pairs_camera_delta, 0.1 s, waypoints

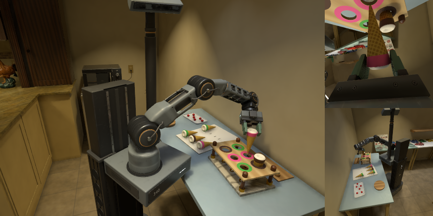R 429 115 894, -16 84 -52, 98 7 -18, 50. Base. Camera 1522, 1 -93 -37

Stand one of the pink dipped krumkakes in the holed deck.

position x=+1 y=+26 z=+12 rotation rx=+0.3 ry=+0.0 rz=-0.1 grip=-4 | base forward=+0 left=+0 turn_left=+0.0
